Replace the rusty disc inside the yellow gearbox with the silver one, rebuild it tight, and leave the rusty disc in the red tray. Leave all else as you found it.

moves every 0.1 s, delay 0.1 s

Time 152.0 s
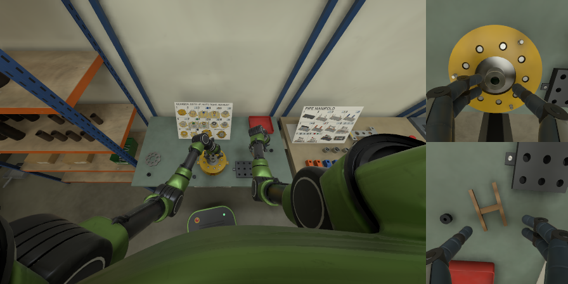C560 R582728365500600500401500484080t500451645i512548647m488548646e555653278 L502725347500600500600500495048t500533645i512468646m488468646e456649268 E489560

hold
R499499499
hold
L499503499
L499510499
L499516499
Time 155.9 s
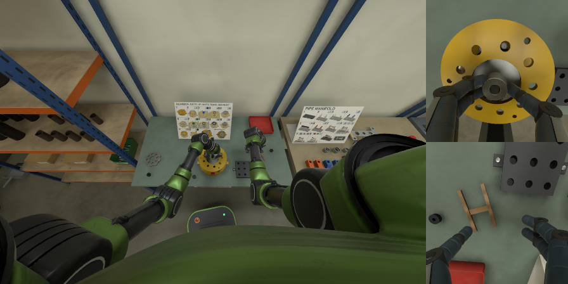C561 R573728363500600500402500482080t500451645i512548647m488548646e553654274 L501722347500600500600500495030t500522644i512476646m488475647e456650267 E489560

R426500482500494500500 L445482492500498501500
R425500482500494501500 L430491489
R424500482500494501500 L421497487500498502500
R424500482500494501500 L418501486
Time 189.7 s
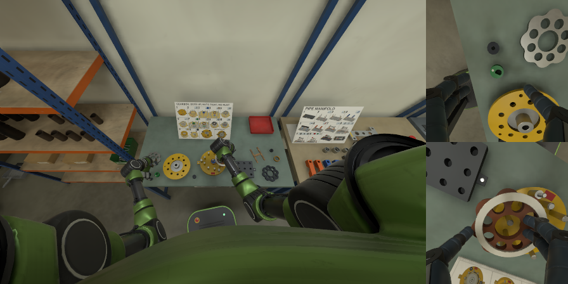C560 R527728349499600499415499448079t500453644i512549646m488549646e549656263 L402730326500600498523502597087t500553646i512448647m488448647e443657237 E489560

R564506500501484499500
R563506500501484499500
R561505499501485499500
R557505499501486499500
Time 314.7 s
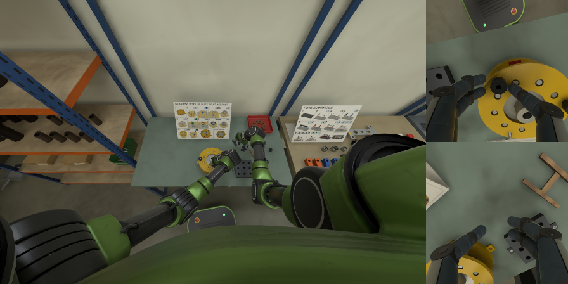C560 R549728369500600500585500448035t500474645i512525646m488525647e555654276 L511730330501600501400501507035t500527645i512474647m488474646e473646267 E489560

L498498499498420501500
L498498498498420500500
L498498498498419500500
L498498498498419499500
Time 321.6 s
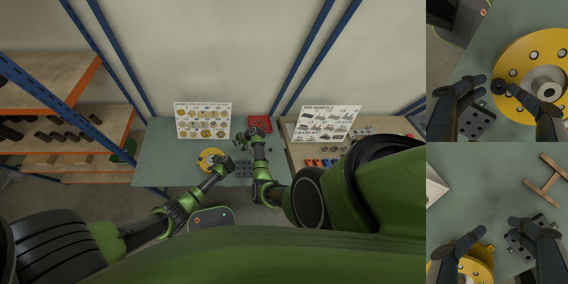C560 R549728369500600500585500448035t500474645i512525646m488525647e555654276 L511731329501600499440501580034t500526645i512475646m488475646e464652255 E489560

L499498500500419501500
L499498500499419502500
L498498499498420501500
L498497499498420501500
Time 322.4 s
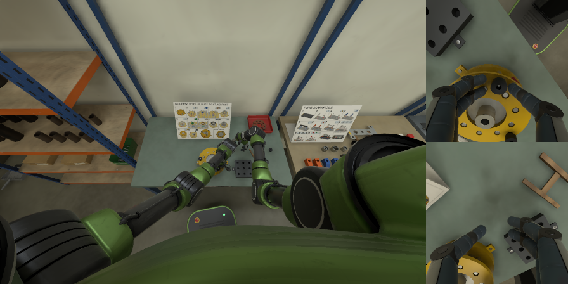C561 R549728369500600500585500448035t500474645i512525646m488525647e555654275 L511731330500600502435501424034t500526645i512475646m488475646e476639278 E489560

L499498498499419499500
L499499497499419498500
L499499497499419498500
L500499497500419498500
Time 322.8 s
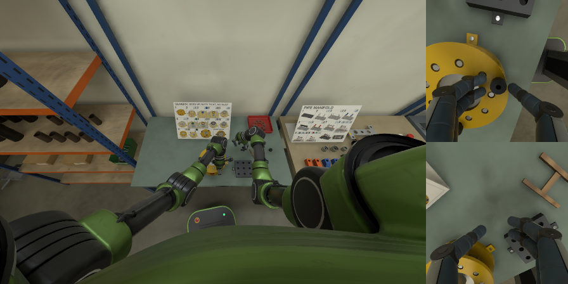C561 R549728369500600500586500448035t500474645i512525646m488525647e555654275 L510731330498600501519502402034t500526645i512475646m488475646e468643276 E489560

L500498498500419498500
L500498498500419498500
L500499498501419497500
L501500498501419498500
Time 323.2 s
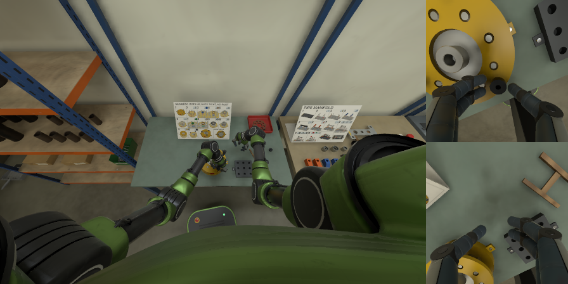C560 R549728369500600500586500448035t500474645i512525646m488525647e555654276 L510731330497600500588502453034t500526645i512475646m488475646e459651263 E489560

L501501498502424498500
L502500498502430498500
L502500499503441498500t500495500i500504500m500505500
L502499500503457498500
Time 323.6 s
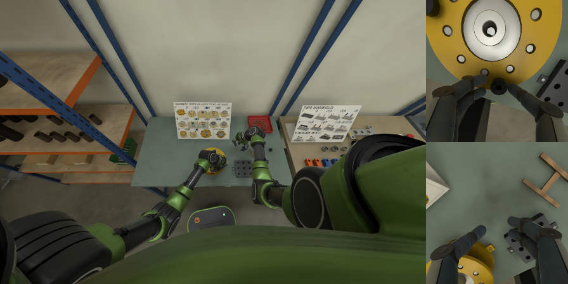C560 R550728369500600500585500448035t500474645i512525646m488525647e555654276 L510731329498600498593503536034t500526645i512475646m488475646e454655251 E489560

L502499500502474498500t500495500i500505500
L501499500501487499500t500501500i500504500m500505500
Li500504500m500505500
L499499499501498500500t500503500i500504500
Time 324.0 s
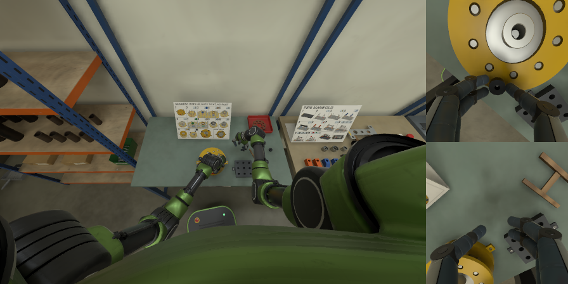C560 R549728369500600500585500448035t500474645i512525646m488525647e555654276 L511731330500600499573501569025t500522646i512480646m488480646e452655247 E489560

Li500504500m500505500
Li500505500m500499500
Li500505500m500499500
L500500499t500499500i500501500m500501500
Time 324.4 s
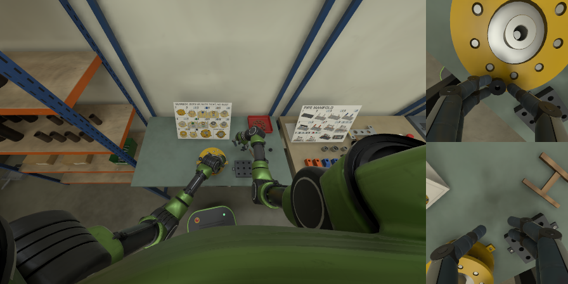C560 R549728369500600500586500448035t500474645i512525646m488525647e555654276 L511731330500600500571500570024t500525646i512483647m488484647e452655246 E489560

Lt500491498i500506498m500508498
Lt500479492i500515494m500517494
Lt500469484i500524488m500525488
L500499499500508500500t500469483i500525487m500526487
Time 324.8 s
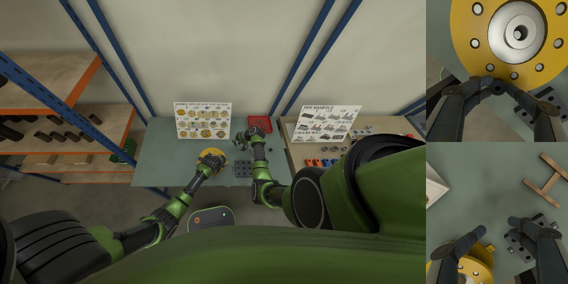C560 R549728369500600500585500448035t500474645i512525646m488525647e555654276 L511731330500600500571500570018t500521645i512486646m488486646e452655246 E489560

L500499499500525500500t500472486i500524488m500525488
L499499499500541500500
L499499499500556499500t500472486i500525488m500525488
L499499499500567499500
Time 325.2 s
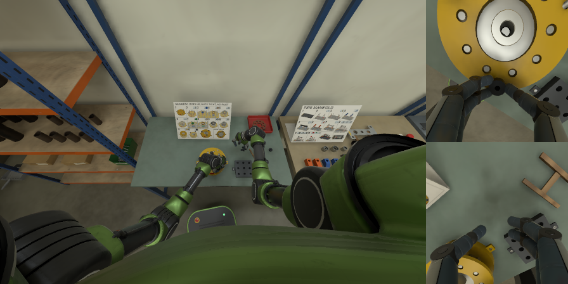C560 R549728369500600500585500448035t500474645i512525646m488525647e555654276 L510732329498600500592502540017t500520644i512486646m488487646e453655250 E489560

L500499500500575499500t500468483i500527486m500527486
L500499500500579498500
L500498500499580498500t500469483
L500498500499581499500
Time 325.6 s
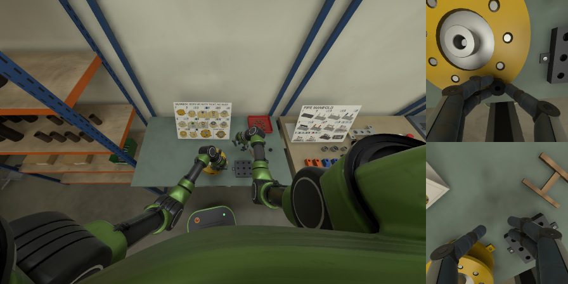C560 R549728369500600500585500448035t500474645i512525646m488525647e555654276 L510732330499600501595502468016t500520644i512486646m488486646e456653258 E489560

L501498500498581500500
L501498499498581500500
L501498499498580500500
L501498499498580500500
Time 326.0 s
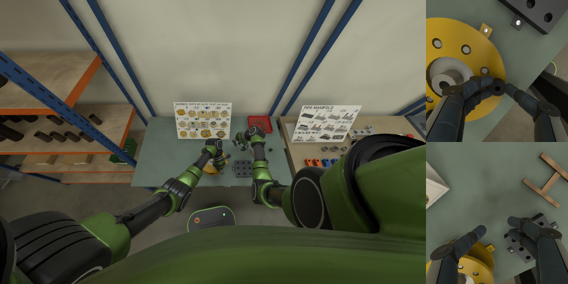C560 R550728369500600500585500448035t500474645i512525646m488525647e555654276 L511732330500600501524501403016t500520644i512486646m488486646e467644276 E489560

L501498499499581501500
L501498498499581501500
L501498498500581501500
L500498498500581502500
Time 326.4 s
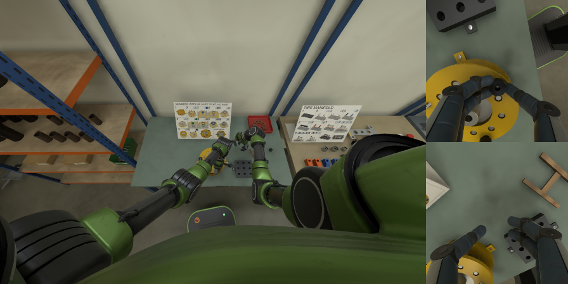C560 R550728369500600500586500448035t500474645i512525646m488525647e555654276 L511732330501600501448501414016t500520644i512486646m488487646e475639280 E489560

L500498498500581502500
L500498498501581502500
L500498498501581501500
L500499498501581501500
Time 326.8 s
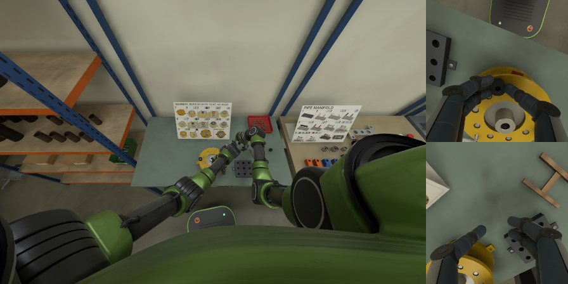C561 R549728369500600500586500448035t500474645i512525646m488525647e555654275 L511732329502600499400502498016t500520644i512487646m488487646e475644269 E489560

L499499498502581501500
L499498498502581501500
L499498498502582501500
L499498498502582500500
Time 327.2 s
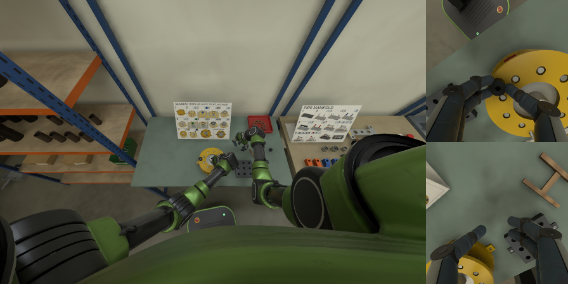C560 R549728369500600500586500448035t500474645i512525646m488525647e555654276 L511732329501600498427502569016t500520644i512487646m488487646e468650259 E489560

L499498498502578500500
L499498499503572499500
L499498499503564499500t500475489i500520491m500520491
L499498499503548499500t500491497i500507497m500507497
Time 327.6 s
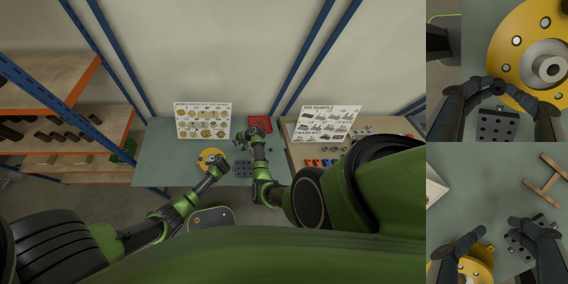C561 R550728369500600500585500448035t500474645i512525646m488525647e555654275 L511732329499600498513502599016t500521644i512487646m488487646e456655247 E489560

L499498500503531499500t500501500i500499500m500499500
L500498500502516499500t500502500i500498500m500498500
Lt500503500i500497500m500497500
Lt500503500i500497500m500497500
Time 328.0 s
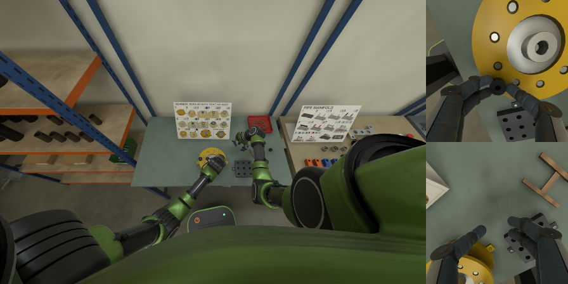C560 R549728369500600500585500448035t500474645i512525646m488525647e555654276 L511732330499600500539500592022t500524644i512484646m488484646e453655246 E489560

Lt500506501i500491500m500489500
Lt500504501i500490500m500491500
Lt500501501i500493500
L499499498500491500500i500497500
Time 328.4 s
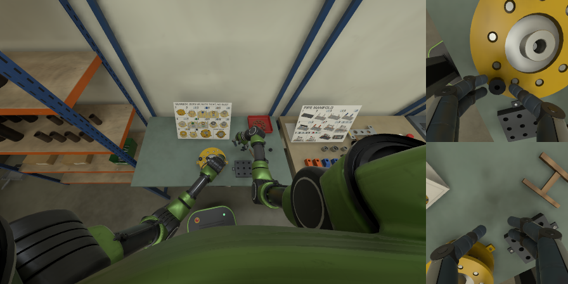C560 R549728369500600500586500448035t500474645i512525646m488525647e555654276 L511731330500600500540500592035t500528645i512476646m488476646e453655246 E489560

L499499498500474500500
L500498499500458500500t500499500
L500497499500443500500
L500496500501433500500
